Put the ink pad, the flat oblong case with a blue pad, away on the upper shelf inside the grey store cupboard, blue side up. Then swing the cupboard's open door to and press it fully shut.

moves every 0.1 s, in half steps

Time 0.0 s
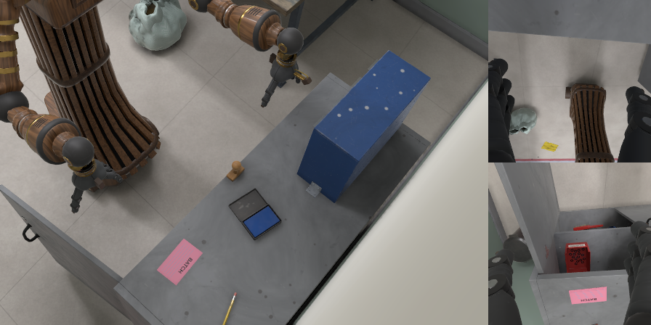C562 R420851408500600500565500576126t500425645i523574647m500574647r477574647e359824461 L557847502500600500434500425126t500576645i523426647m500426647r477426647e493805557

hold
R506496499500504498500 L491508509498500500500
R516494498501512494500 L478518523496502499500
R529488498502520488500 L464534539494504497500
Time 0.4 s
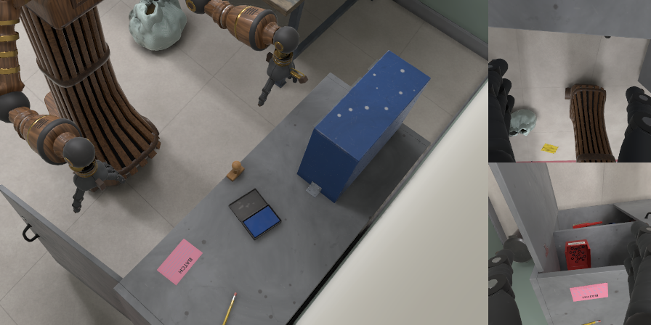C562 R422851408503600500570498571126t500425645i523574647m500574647r477574647e359824461 L554850505501600498433499425126t500576645i523426647m500426647r477426647e490809560

R539482497502526484500 L450544553491504495500
R545478498505530482500 L441550562491504495500
R547476499505532482500 L438548564491506495500
R549474497504534484500 L448542555490506497500
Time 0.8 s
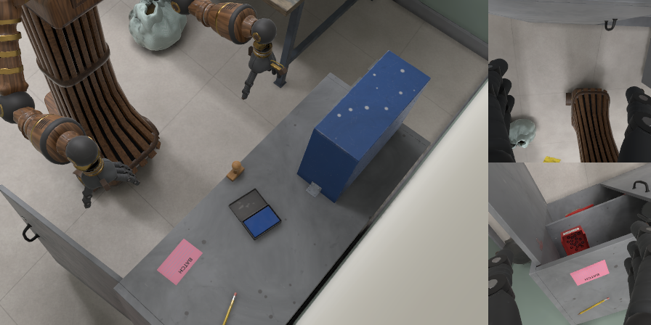C562 R432846407516599501583486553126t500425645i523574647m500574647r477574647e363822459 L541861518505599490430497428126t500576645i523426647m500426647r477426647e477827574

R551474499506534485500 L460532541494504497500
R553472499508532485500 L477518523496502497500
R551472497508532487500 L491508509
R551470497508534487500
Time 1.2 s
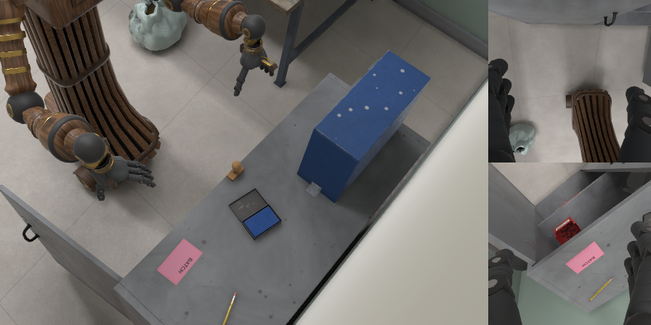C562 R444840407526597501592475530126t500425645i523574647m500574647r477574647e371821459 L536864522507599487429496429126t500576645i523426647m500426647r477426647e471833582

R551468499508534487500
R550468501508532487500
R550468501508532487500
R550468501508534485500
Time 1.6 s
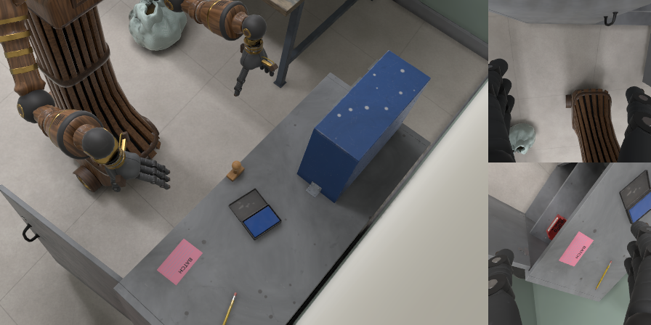C562 R455833407536593500593464504126t500425645i523574647m500574647r477574647e378820459 L536864522507599487429496429126t500576645i523426647m500426647r477426647e471833582

R550466501508534485500
R550468501510534487500
R550468501510532487500
R550468501510532487500
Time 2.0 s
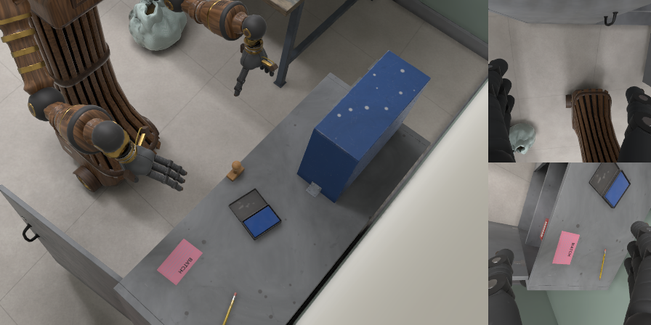C562 R467826408544590496587456477126t500425645i523574647m500574647r477574647e386818460 L537864522507599488429496429126t500576645i523426647m500426647r477426647e471833582

R550466501510532487500
R550466501508534487500
R550466501508534485500
R548468501510532485500
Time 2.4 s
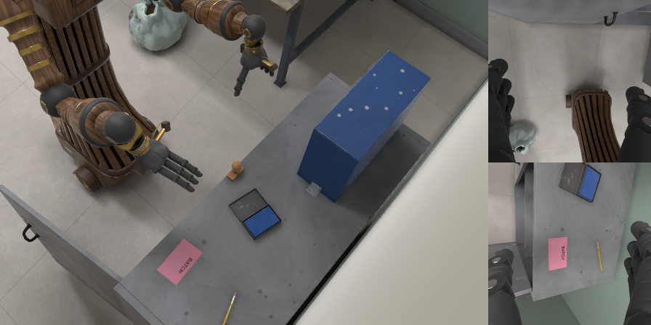C562 R478819408551585491573451453126t500425645i523574647m500574647r477574647e394816462 L537864522507599488429496429126t500576645i523426647m500426647r477426647e471833582

R548468501510532487500
R550466503510532487500
R550466503510532485500
R548466501510532485500
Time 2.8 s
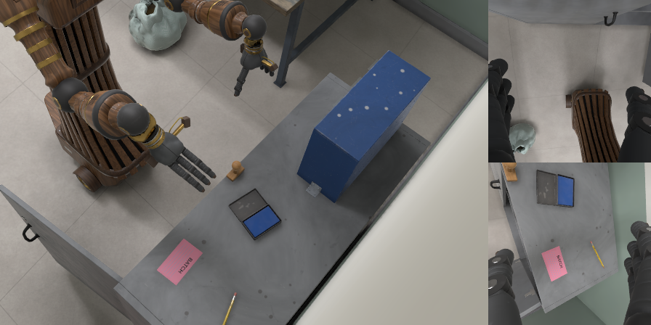C562 R489812408557581484554449433126t500425645i523574647m500574647r477574647e403813464 L537864522507599488429496429126t500576645i523426647m500426647r477426647e471833582

R548468501510532485500
R548466501510534485500
R546468503510534485500
R548466503508532485500
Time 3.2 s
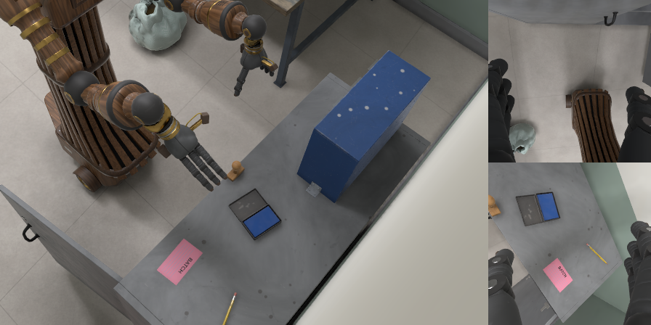C562 R500805408560576476530451418126t500425645i523574647m500574647r477574647e411809468 L537864522507599488429496429126t500576645i523426647m500426647r477426647e471833582

R548466503510532485500
R548466503510532485500
R546468503510532485500
R546466505510532485500
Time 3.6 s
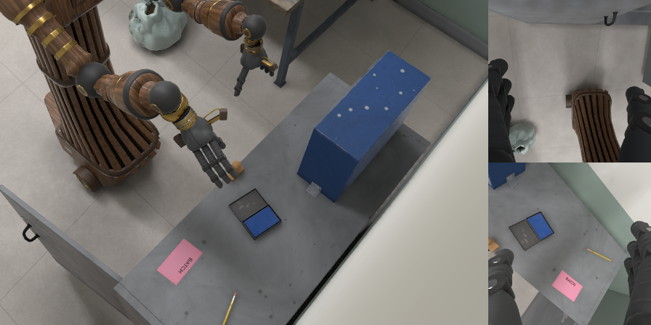C562 R511797408561572467503456410126t500425645i523574647m500574647r477574647e419804472 L537864522507599488429496429126t500576645i523426647m500426647r477426647e471833582

R546466505510532485500
R546466505508532485500
R546466503508532485500
R546466505510532483500
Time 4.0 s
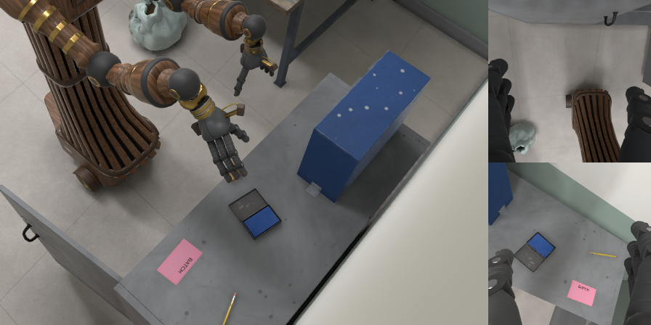C562 R521790409560568458477465409126t500425645i523574647m500574647r477574647e427797476 L537864522507599488429496429126t500576645i523426647m500426647r477426647e471833582

R546466505510532483500
R544466504508532483500
R544466506508530483500
R542468506508530483500
